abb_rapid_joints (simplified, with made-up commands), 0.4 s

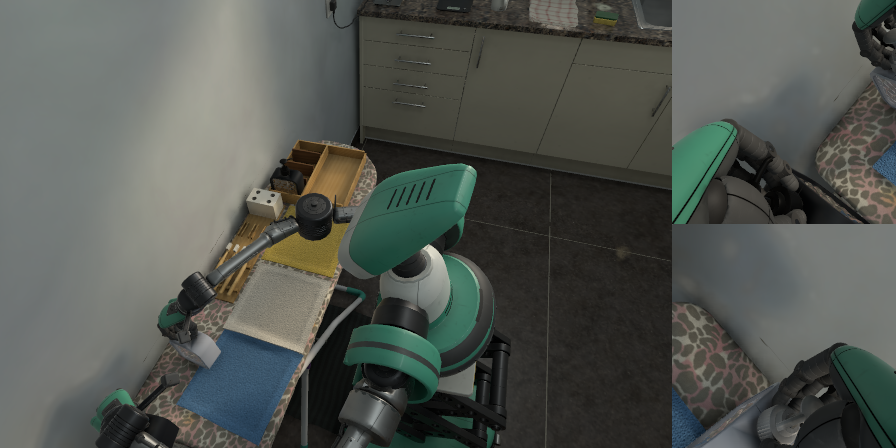R joints 110 -16 -90 48 -112 71 -127, 612 207 894, -5 -2 -100, 96 26 -5, 27, tips 15 25 124, 21 67 126, 3 68 126, -12 61 121, -28 63 109. L joints 96 80 -59 91 95 -75 -10, 561 429 982, 1 0 -100, -94 34 -1, 20, tips 15 -30 124, 21 -60 125, 4 -70 125, -12 -63 121, -27 -62 109. Torso joints 147. Base. Camera 48 550 1903, 23 -61 -76, -95 -30 -5
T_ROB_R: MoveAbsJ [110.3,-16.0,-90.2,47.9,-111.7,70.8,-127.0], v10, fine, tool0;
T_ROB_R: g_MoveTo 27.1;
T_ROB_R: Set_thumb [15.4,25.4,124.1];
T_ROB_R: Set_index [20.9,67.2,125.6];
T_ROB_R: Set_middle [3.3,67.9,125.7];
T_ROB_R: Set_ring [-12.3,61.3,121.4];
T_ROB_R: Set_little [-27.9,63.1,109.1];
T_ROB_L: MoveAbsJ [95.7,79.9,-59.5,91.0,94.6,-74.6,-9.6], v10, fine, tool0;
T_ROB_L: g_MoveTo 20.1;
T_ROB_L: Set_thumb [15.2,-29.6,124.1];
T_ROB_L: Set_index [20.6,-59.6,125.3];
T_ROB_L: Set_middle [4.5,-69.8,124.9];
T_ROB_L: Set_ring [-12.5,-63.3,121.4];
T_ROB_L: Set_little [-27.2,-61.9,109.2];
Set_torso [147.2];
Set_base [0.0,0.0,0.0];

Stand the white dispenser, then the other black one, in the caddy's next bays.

T_ROB_R: MoveAbsJ [111.6,-16.3,-89.2,47.2,-110.7,71.8,-128.0], v40, fine, tool0;
T_ROB_R: g_MoveTo 11.8;
T_ROB_R: Set_thumb [16.4,52.5,115.1];
T_ROB_R: Set_index [20.1,51.0,120.6];
T_ROB_R: Set_middle [4.4,57.9,121.7];
T_ROB_R: Set_ring [-12.3,61.2,121.4];
T_ROB_R: Set_little [-27.8,63.1,109.1];
T_ROB_L: MoveAbsJ [95.7,80.0,-59.4,91.0,94.6,-74.6,-9.5], v10, fine, tool0;
T_ROB_L: g_MoveTo 5.0;
T_ROB_L: Set_thumb [15.2,-56.8,114.1];
T_ROB_L: Set_index [19.9,-46.3,120.2];
T_ROB_L: Set_middle [4.8,-58.9,121.0];
T_ROB_L: Set_ring [-12.6,-58.9,119.7];
